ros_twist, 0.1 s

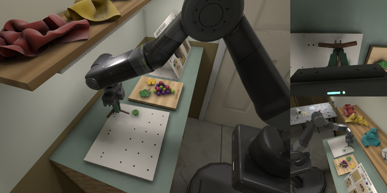R 677 16 65, 0 0 -100, 17 -98 0, 7. Base. Camera 356 394 583, 31 -66 -69, -93 -37 -6

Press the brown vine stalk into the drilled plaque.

twist: {linear: {x: 0.004, y: 0.003, z: 0.049}, angular: {x: 0.00, y: 0.00, z: 0.00}}
gripper: {position: 0.000}
cmd_vel: {linear: {x: 0.000, y: 0.000}, angular: {z: 0.00}}
